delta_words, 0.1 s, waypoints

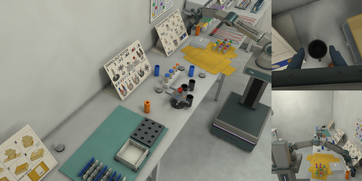R 533 1191 2175, -29 88 37, 77 -2 64, 59. Base. Camera 2083, -1 69 72, 100 1 0

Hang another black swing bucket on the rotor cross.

R left 3 down 8 away 3 tipaway 0 B499500500
